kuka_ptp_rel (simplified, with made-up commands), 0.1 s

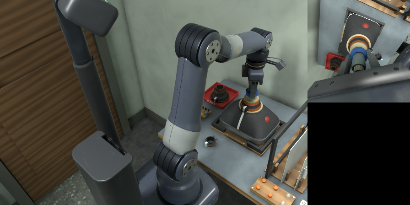R joints 0 25 83 1 72 53, 494 0 213, -1 1 -100, -80 -60 0, 45. Torso joints 432. Camera -309 -427 960, 45 60 -66, 72 -69 -13

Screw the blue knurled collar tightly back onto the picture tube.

PTP_REL {A1 -0.20, A2 0.09, A3 -0.12, A4 -0.36, A5 0.14, A6 12.55}
GRIP(32.6)
